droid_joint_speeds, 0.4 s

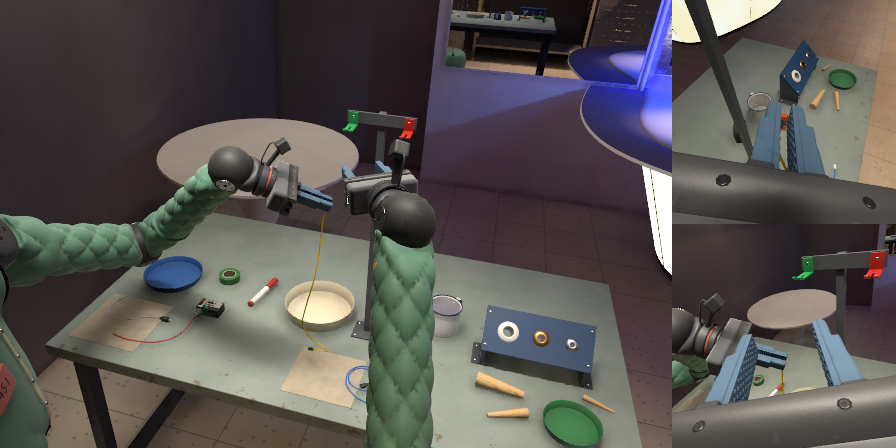R joints 62 20 -37 108 -87 51 -19, 745 115 574, 11 99 -5, 99 -10 7, 50. L joints 41 47 -19 134 -142 81 22, 732 268 436, 89 -21 -40, -32 -93 -21, 8. Torso joints 667. Camera 382 -704 977, 31 81 -50, 94 -34 3

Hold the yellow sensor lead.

[-0.04, -0.16, -0.15, -0.08, -0.20, -0.14, 0.12, 0.55, 0.09, -0.21, 0.21, -0.05, -0.19, -0.19, 0.27, 1.00, 0.000]
